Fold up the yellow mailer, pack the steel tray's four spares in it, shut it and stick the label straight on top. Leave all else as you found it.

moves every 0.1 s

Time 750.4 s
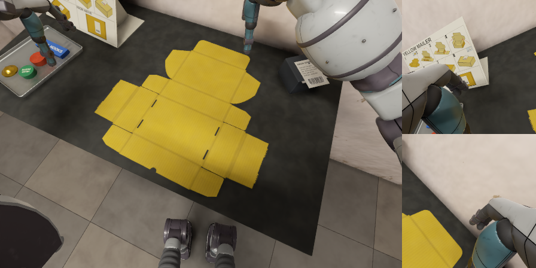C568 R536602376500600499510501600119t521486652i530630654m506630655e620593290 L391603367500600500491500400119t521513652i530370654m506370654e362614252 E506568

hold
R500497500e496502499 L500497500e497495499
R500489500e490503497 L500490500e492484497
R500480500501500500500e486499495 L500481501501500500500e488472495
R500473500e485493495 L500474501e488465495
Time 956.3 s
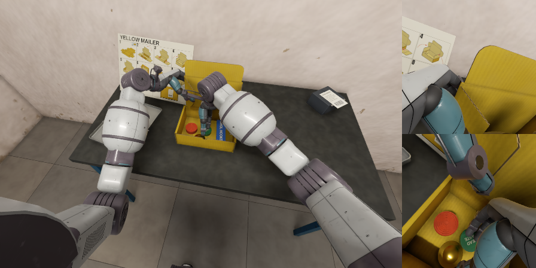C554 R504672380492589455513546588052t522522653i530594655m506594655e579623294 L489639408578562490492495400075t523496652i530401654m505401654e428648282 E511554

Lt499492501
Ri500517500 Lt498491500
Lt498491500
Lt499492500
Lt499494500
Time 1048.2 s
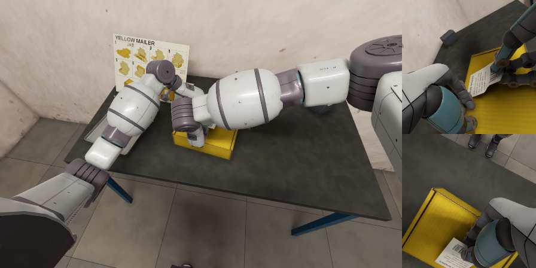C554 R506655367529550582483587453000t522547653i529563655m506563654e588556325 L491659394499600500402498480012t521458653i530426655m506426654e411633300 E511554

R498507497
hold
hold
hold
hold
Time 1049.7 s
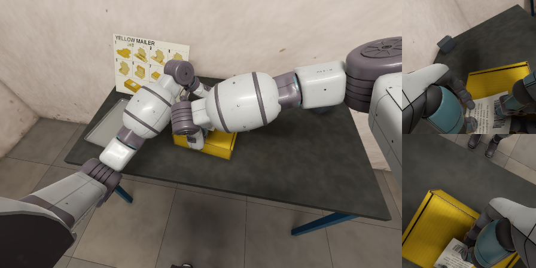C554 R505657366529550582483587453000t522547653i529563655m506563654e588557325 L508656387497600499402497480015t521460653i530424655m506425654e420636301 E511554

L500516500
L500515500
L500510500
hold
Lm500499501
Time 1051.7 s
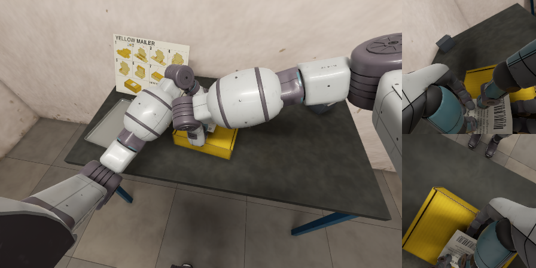C554 R506654369529550582483587453036t521531653i530589653m506587654e589555325 L508660387498600500402498480014t521460653i530426654m506425654e420637300 E511554

Rt500498500i500502500 Li500495501
Rt500501500i500494502m500499500
Rt500502500i500492502
Ri500494501m500499500 Lt500501501i500496501m500498501
Lt500498500i500501500m500501500
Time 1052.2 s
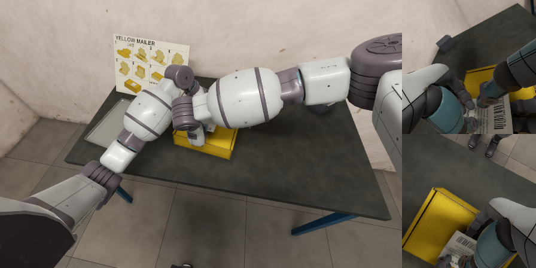C554 R506654368529550582483587453032t522532653i529585655m506585654e589555325 L508660387499600500402499480015t522460653i530425654m506424654e420637299 E511554

Lt500496500i500502500
R499501498m500499500 Lt500496499
R498500496 Lt500496499i500502500m500501500
R497500494
R497500493m500499499 Lt500499500
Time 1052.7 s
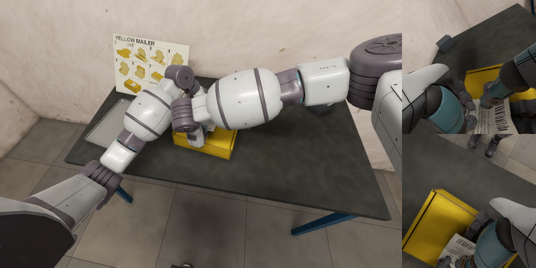C554 R506654367529550582483587453032t522532653i529584655m506585655e588556325 L508660387499600500402499480008t522456652i530428654m506427653e420637299 E511554

Rm500498499 Lt500504501i500496501m500497501
Rm500498498 Lt499505502i500495502
Lt499506502i500494502m500496502
Li500494502m500496502
Lt499506502i500493502
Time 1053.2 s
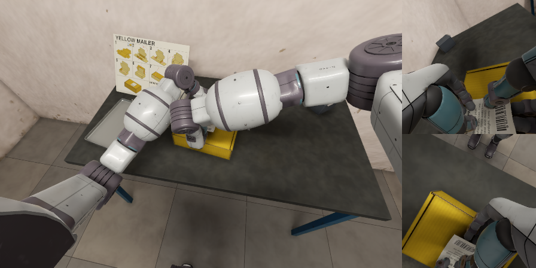C554 R505654365529550582483587453031t522532653i529584655m506583654e588556325 L508660387498600500402498480011t522458653i530427654m506425654e420637300 E511554

R500500501m500501500 Lt499506501
Rm500501501 Li500493502m500497502
R499501500
R498501496 Li500492502
R498500494
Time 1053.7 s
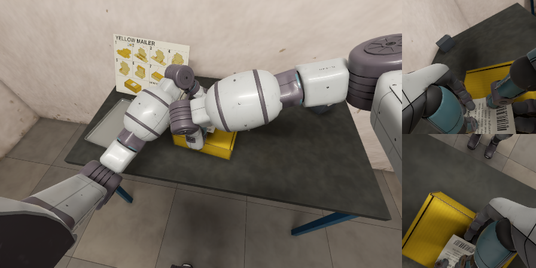C554 R505654364529550582483587453031t522532653i529584655m506584655e588556325 L508659387498600500402498480015t521461654i530426654m506425654e420637300 E511554

R498500494
Li500492501m500496501
R499501499 Li500491501
Lt500502500
Lt500502500i500493502m499497502
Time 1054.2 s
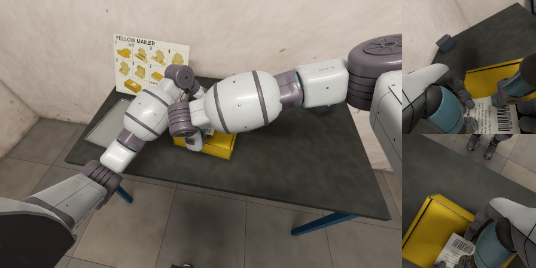C554 R504653363529550582483587453031t522532653i529584655m506584655e588556325 L508660387498600500402498480017t521461653i530423654m506424654e420637300 E511554

Lt500503500i500492502m499495502
R498499494 L500502500t500504500i500491502m499494502
R494497482 L500494500
R492495473 L499489495t501500500m500495501
R494493470 L496489487t500498500i500502500m500500499
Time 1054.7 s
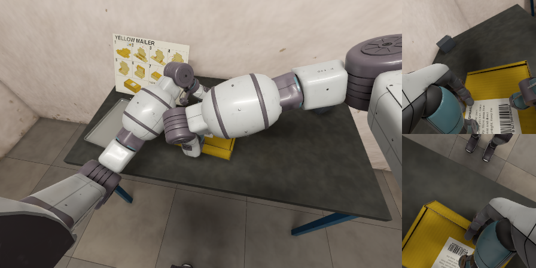C554 R502652355529550582483587453031t522532653i529584655m506584655e587556325 L508657386498600500402498480028t521465653i530415656m505418656e419636299 E511554

R497492469e498497501 L493495479i500506499m501503499
R501492469e501496500 L492500476i500507499
R505492470e504497499 L494505482t500499500
R507493470e505499499 L497511491
R506496478 L499515497
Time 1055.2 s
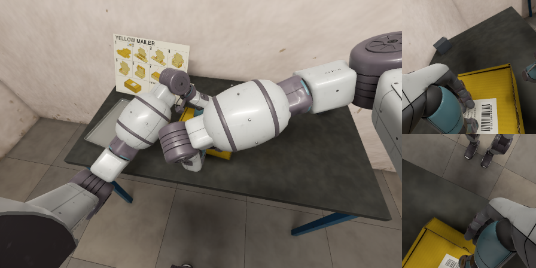C554 R503647340529550582483587453031t522532653i529584655m506584655e588555325 L505657377498600500402498480021t521463653i530422655m506421655e414639293 E511554

R503498490 L500515500m500501500
L500510501
L499508500i500499500
hold
hold
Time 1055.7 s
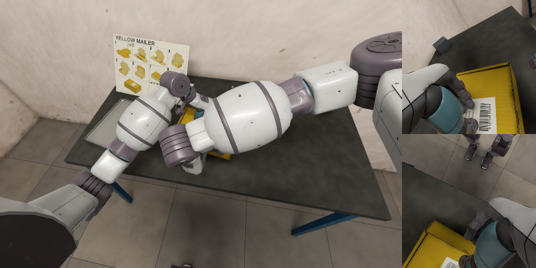C554 R503647337529550582483587453031t522532653i529584655m506584655e589555325 L505660377499600500402499480019t521462653i530423654m506422654e414639292 E511554

L499502500i500498500m499499500
L499494500
L497489495
L496488487
L494494480i500501500m501500500e493503488
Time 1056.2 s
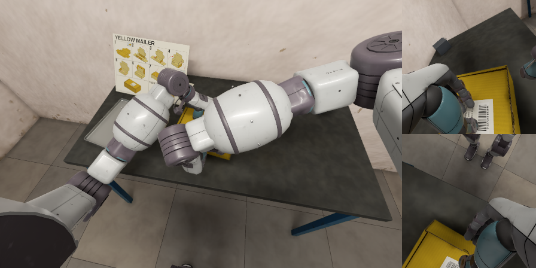C554 R503646337529550582483587453031t522532653i529584655m506584655e589555324 L504656373498600500402498480021t521462653i530421654m505422654e413639292 E511554

L493499478e492505484
L495505483
L498512491
L499514498
R500501501 L500513501
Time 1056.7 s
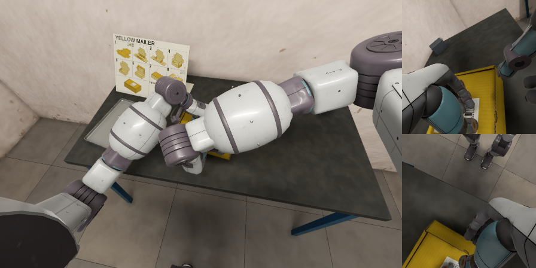C554 R503647337529550582483587453031t522532653i529584655m506584655e589555325 L502660368498600500402498480020t521462653i530422654m506422654e410641286 E511554

L500510500
hold
Li500498501
Lm499499501
hold
